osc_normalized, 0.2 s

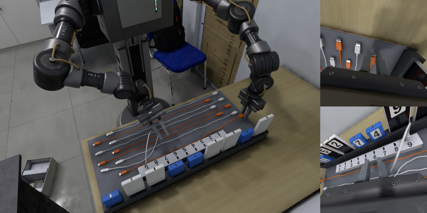R 612 -155 868, 77 14 -62, -6 -96 -28, 20. L 660 256 803, 0 -7 -100, 100 -6 0, 15. Base. Camera 1014 -352 1529, -61 29 -74, 47 88 -5

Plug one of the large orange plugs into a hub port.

[-0.052, 0.282, 0.034, 0.116, -0.007, 0.005, 0.64, -0.044, -0.019, 0.075, -0.118, 0.006, 0.000, 1.00, 0.000, 0.000, 0.000]
